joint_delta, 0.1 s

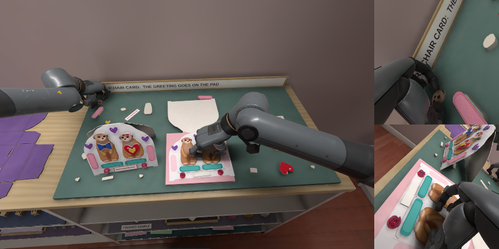R joints 34 59 -50 128 75 -62 -22, 429 -70 27, 0 -6 -100, 6 100 -6, 20, tips 18 21 109, 26 71 109, 6 44 66, -13 42 59. L joints 76 70 -107 84 64 -16 27, 694 369 13, 13 20 -97, -90 43 -3, 10, tips 17 -27 108, 25 -63 109, 6 -45 65, -13 -42 58. Torso joints 655. Base. Camera 126 -1 554, 63 0 -77, -1 -100 0

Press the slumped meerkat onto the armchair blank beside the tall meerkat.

R501499499498500498499496t501502498i500497498m500500499r500500501 L499498500497500502499490t502496499i500505498m500500500r500501500 B500500500
